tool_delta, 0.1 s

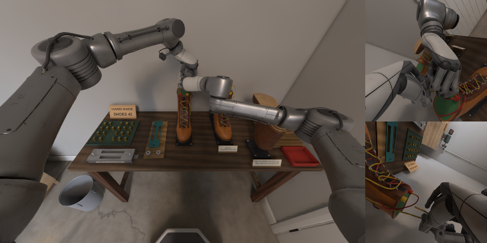R 26 285 629, -8 21 97, -99 5 -9, 6, tips 17 35 122, 19 69 124, 6 47 80, -11 43 72. L 28 267 640, -3 93 38, -99 -9 15, 0, tips 18 -42 124, 20 -57 125, 7 -48 67, -11 -46 60. Base. Head 0 42. Camera 610, 0 67 74, 100 0 0

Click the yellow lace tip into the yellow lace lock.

R500500502500500500501t500500501i500500500m500500500r500500500 L500500500t501488496i501508496m500500500r500501501 B500500500
